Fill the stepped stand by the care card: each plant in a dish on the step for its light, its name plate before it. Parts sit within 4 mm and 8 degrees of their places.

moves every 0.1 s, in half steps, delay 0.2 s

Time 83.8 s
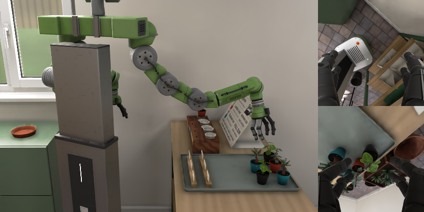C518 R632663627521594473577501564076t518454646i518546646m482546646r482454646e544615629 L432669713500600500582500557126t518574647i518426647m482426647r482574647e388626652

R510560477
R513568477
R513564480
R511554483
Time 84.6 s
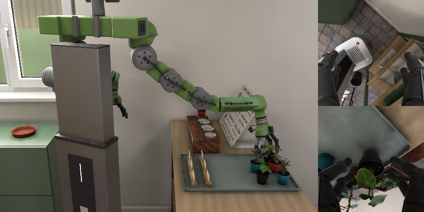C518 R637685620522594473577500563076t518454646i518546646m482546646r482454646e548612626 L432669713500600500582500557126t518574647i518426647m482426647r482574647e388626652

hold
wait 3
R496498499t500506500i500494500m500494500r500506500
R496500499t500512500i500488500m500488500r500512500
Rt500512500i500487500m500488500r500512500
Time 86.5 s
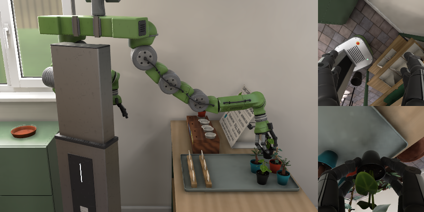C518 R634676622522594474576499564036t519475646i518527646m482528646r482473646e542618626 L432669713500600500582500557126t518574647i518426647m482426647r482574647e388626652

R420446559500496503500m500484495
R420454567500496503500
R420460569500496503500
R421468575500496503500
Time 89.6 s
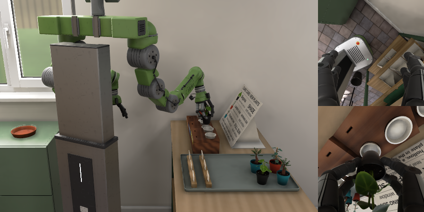C518 R570663700524595480566500576036t519474646i518526646m482527646r482473646e510627654 L432669713500600500582500557126t518574647i518426647m482426647r482574647e388626652

R500504497i501485496m501484496r501515496
R501520496498498499500i501485496m501484496r501515496
R501530496i501485496m501484496r501515496
R500534497i501485495m501484495r501515496
R500528497i501485495m501484495r501515496
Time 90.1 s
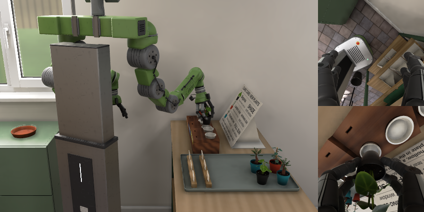C518 R570666699524595479565500576036t519475646i518526646m482527646r482473646e510628653 L432669713500600500582500557126t518574647i518426647m482426647r482574647e388626652

R498520499i501485495m501484495r501515496
R498510499i501485496m502484496r502515496
Ri502485496m502484496r502515496
Ri502485496m502484496r502515496
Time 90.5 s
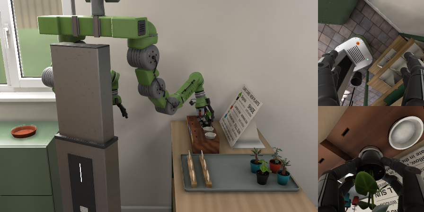C518 R570671699524595479565500576036t519474646i518526646m482527646r482473646e509629652 L432669713500600500582500557126t518574647i518426647m482426647r482574647e388626652

Ri502485495m502484495r502515496
Ri502485495m502484495r502515496
R498500499t500506498i501492498m501492498r501508498
Rt500501500i500500501m500500501r500501500
R498502499t500499500i500501500m500501500r500499500
Rt500498500i500501500m500501500r500498500
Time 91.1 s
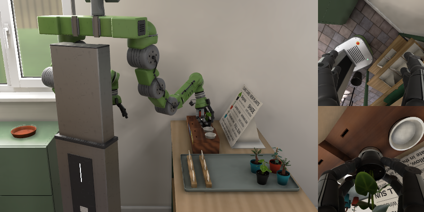C518 R570671699525595479565500576037t519474646i518527646m482528646r482473646e509630652 L432669713500600500582500557126t518574647i518426647m482426647r482574647e388626652

Rt500498500i500502500m500501500r500498500
Rt500497500i500502500m500502500r500498500
Rt500491500i500509500m500508500r500491500
Rt500486500i500514500m500513499r500487500
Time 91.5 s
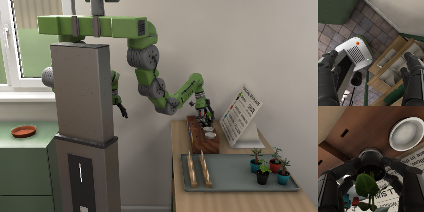C518 R570672699525595479565500576041t519472646i518529646m482530647r482470646e509630652 L432669713500600500582500557126t518574647i518426647m482426647r482574647e388626652

R496488499t500485500i500514500m500514500r500486500
R492474504
R485454509i500505500
R482434514
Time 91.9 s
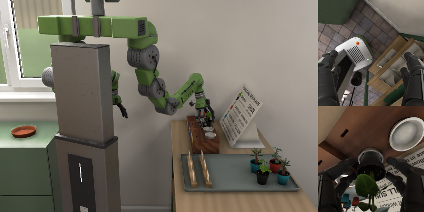C518 R570671699525595479565500576069t519457647i518542646m482543647r482457646e509629653 L432669713500600500582500557126t518574647i518426647m482426647r482574647e388626652

R479420514
R480412512
R489412501498498499500
R502414481
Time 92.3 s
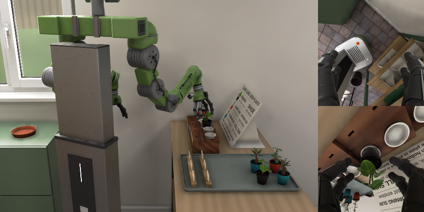C518 R566657702525595480565499576075t519454646i518545646m482545647r482455646e509623656 L432669713500600500582500557126t518574647i518426647m482426647r482574647e388626652

R517426455500496500500
R532438431500496500500
R541458413500496500500
R545478401498496499500
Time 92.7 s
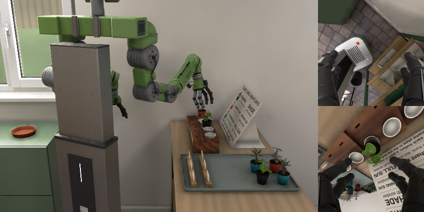C518 R568641697526595480563499578075t519454646i518545646m482546647r482455646e509611651 L432669713500600500582500557126t518574647i518426647m482426647r482574647e388626652

R544496395497496500500
R543508394497496500500
R542518395498496499500
R540526397
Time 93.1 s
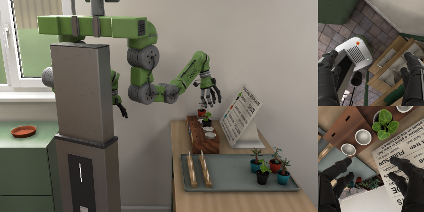C518 R577637677527595481560499580075t519454646i518545646m482546647r482455646e510613640 L432669713500600500582500557126t518574647i518426647m482426647r482574647e388626652

R539528396498496499500
R539530396
R539532398497496498500
R538532400497496498500
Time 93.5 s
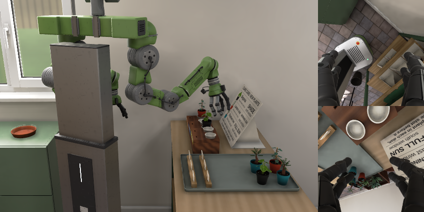C518 R585642658527594482558499581075t519454646i518545646m482546647r482455646e510619633 L432669713500600500582500557126t518574647i518426647m482426647r482574647e388626652

R539532398498496499500
R539532398498496499500
R539532398498496499500
R540532401498496499500
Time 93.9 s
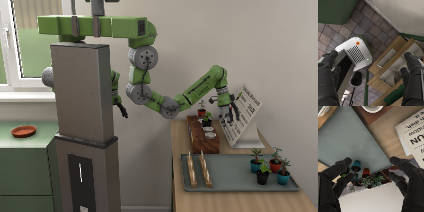C518 R593649637528594482555499583075t519454646i518545646m482546647r482455646e510625626 L432669713500600500582500557126t518574647i518426647m482426647r482574647e388626652

R539530406498496499500
R534526415498496499500
R527522430
R522518446498498499500
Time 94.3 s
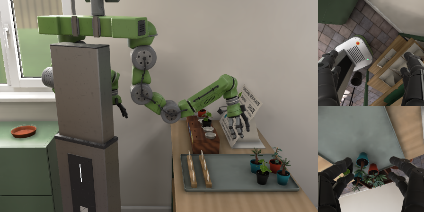C518 R602657614529594482553500585075t519454646i518545646m482546647r482455646e514628618 L432669713500600500582500557126t518574647i518426647m482426647r482574647e388626652

R515514461
R509508476
R503504487
hold
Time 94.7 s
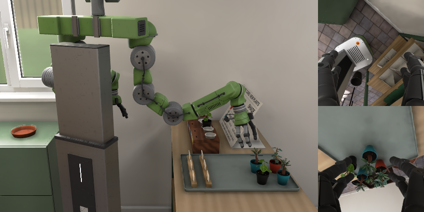C518 R607661604529594482551500586075t519454646i518545646m482546647r482455646e516628616 L432669712500600500582500557126t518574647i518426647m482426647r482574647e388626652

hold
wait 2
Re484464500
R499498502
Re484462500
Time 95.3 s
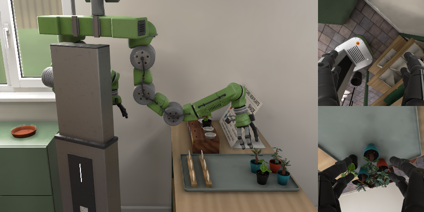C518 R607661603529594482552500586075t519454646i518545646m482546647r482455646e516628616 L432669713500600500582500557126t518574647i518426647m482426647r482574647e388626652

R497498500
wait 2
R501512498501498498500
R507528495
R513548490
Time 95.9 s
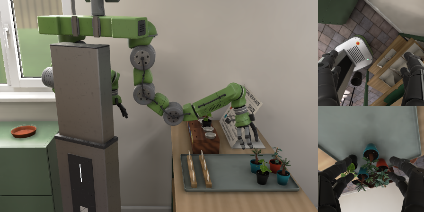C518 R607661603529594482551500586075t519454646i518545646m482546647r482455646e516629616 L432669713500600500582500557126t518574647i518426647m482426647r482574647e388626652

R518562486
R520570485
R518568486
R516558490
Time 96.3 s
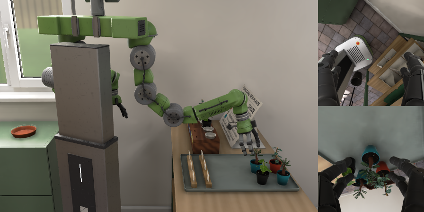C518 R610671601530594482551500586075t519454646i518545646m482546647r482455646e517630615 L432669713500600500582500557126t518574647i518426647m482426647r482574647e388626652

R512544491
R507530495
R504516495
R500506497
